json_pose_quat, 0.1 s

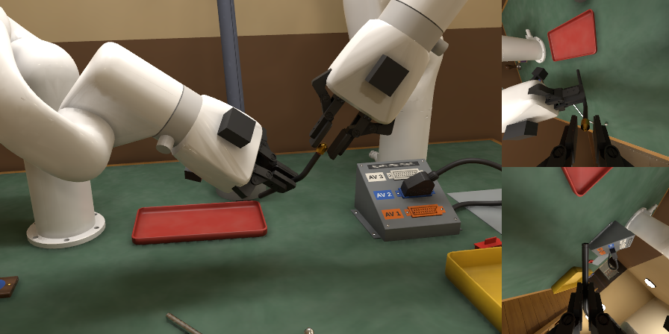R 287 -38 961, 5 81 -59, -66 47 59, 7. L 321 26 1023, -16 -53 -83, 30 78 -55, 21. Camera 891 -279 1214, -89 30 -35, 33 95 -2
{"right": {"position": [0.287, -0.038, 0.961], "rotation": [0.180, -0.301, 0.839, 0.416], "gripper": 0.007}, "left": {"position": [0.321, 0.026, 1.023], "rotation": [0.032, -0.170, -0.942, 0.288], "gripper": 0.021}}

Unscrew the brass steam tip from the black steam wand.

{"right": {"position": [0.287, -0.037, 0.961], "gripper": 0.000}, "left": {"position": [0.321, 0.025, 1.021], "rotation": [-0.050, -0.425, -0.858, 0.284]}}
